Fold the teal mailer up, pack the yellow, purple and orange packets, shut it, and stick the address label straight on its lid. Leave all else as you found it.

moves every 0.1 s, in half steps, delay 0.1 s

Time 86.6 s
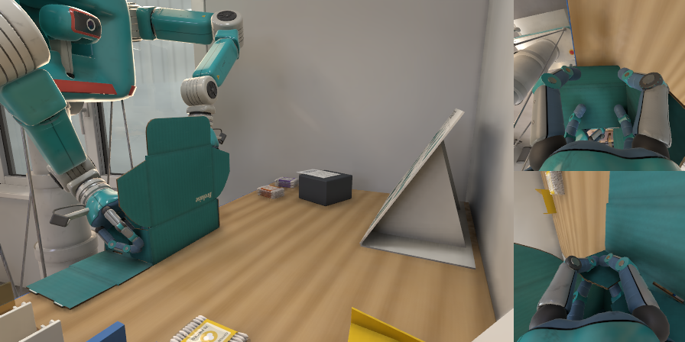C512 R446564382573557462499557582002t500492622i508500623m500507622r493500623e418482353 L465547430500599484596504528069t500543623i542500623m500460622r456500623e480448495

L492534472515498482500m500498501
L495540484511498480500t500495500i495500500m500502501r505500500
L497538491504498480500r505500500
L501534496499500483500t500495500i495500500m500504501r505500500
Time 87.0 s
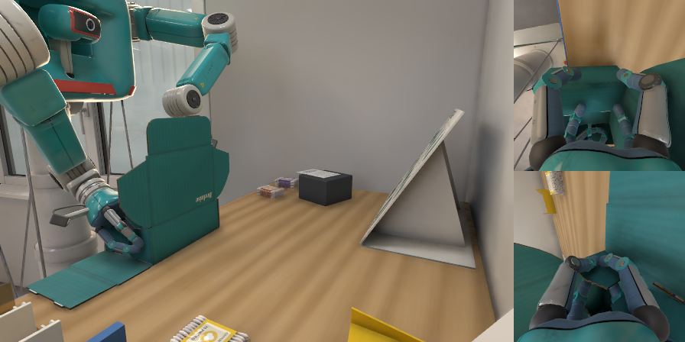C512 R446564382573557461499557582002t500492622i508500623m500507622r493500623e418482353 L464554425513599493595490529065t500540623i540500623m500462623r459500623e476453482

L504526501497500482500t500494500i495500500m500504501r505500500
L505520504497500482500t500494500i495500500m500505500r505500500
L505516504497500484500t500494500i494500500m500505500r505500500
L506512506496500486500t500494500i494500500m500511500r511500500
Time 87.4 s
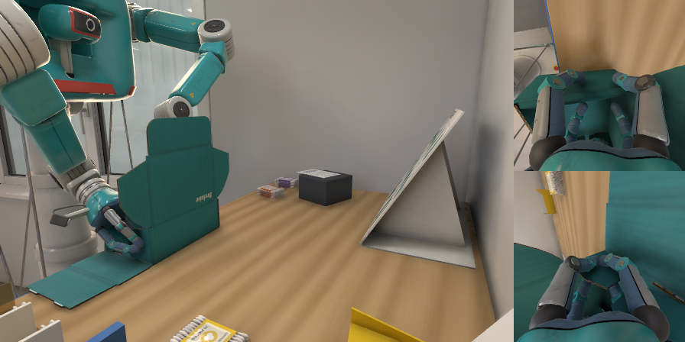C512 R446564382573557461499557582002t500492622i508500623m500507622r493500623e418482353 L464559425524597491593479529055t500533623i534500623m500464623r465500623e474458479

L504510506496500486500t500494500i494500500r505500500
L504508506496500486500t500494500i489500500m500513500r510500500
L504508506496500486500t500494500i494500500m500504499r506500500
L506512506497500489500t500494500i494500500m500500499r506500500
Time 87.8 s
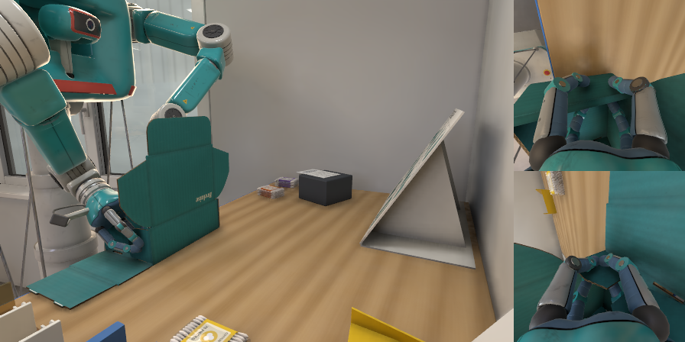C512 R446564382573557461499557582002t500492622i508500623m500507622r493500623e418482353 L466561426534593488591471530040t500525623i526500624m500472624r474500624e473461479

L505522504499500491500t500494500i494500500r506500500
L506530500500500494500t500498499i496500499m500506499r504500499
L509534497502500494500t500496497i492500496m500513496r509500496
L515528494504500495500t500492495i486500492m500519493r515500492
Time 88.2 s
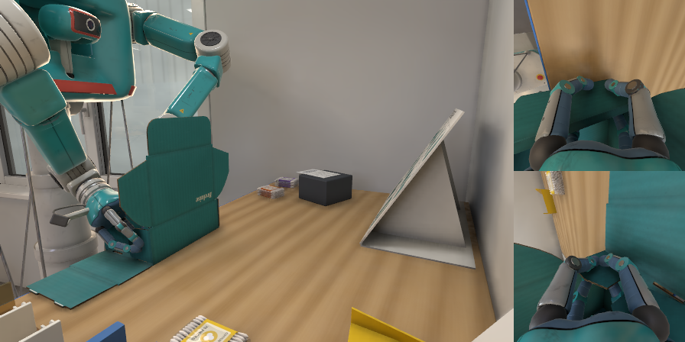C512 R446564382573557462499557582002t500492622i508500623m500507622r493500623e418482353 L467566426539591488589466531033t500520623i520500623m500474623r479500623e471466478

L518516491t500491496i487500493m500516493r515500493e490508486
L515504492503498499500t500495498i492500496m500507497r508500496e494498485
L508500494505498497500t500497499i493500497m500503500r505500498
L503502497510496495500t500496498i490500496m500504499r507500497
